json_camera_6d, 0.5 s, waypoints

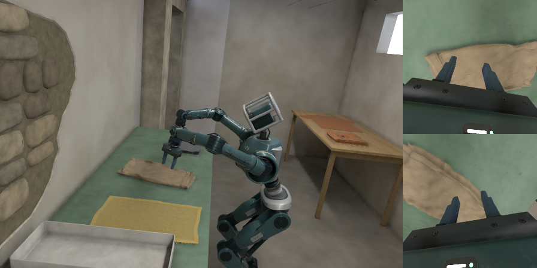R -172 67 1978, -23 92 31, 88 6 47, 46. L -195 179 1725, -28 91 31, -82 -39 42, 56. Base. Camera 866, 10 -95 -31
{"right": {"position": [-0.172, 0.067, 1.978], "rotation": [-0.415, -0.379, 0.827, 0.881, 0.058, 0.469], "gripper": 0.046}, "left": {"position": [-0.195, 0.179, 1.725], "rotation": [-0.506, 0.139, -0.851, -0.817, -0.393, 0.422], "gripper": 0.056}, "base": [0.000, 0.000, 0.000]}

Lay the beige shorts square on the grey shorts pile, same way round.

{"right": {"position": [-0.132, 0.112, 1.930], "rotation": [-0.250, -0.332, 0.910, 0.946, 0.116, 0.302], "gripper": 0.065}, "left": {"position": [-0.156, 0.199, 1.726], "rotation": [-0.323, 0.255, -0.911, -0.918, -0.317, 0.237], "gripper": 0.059}, "base": [0.000, 0.000, 0.000]}
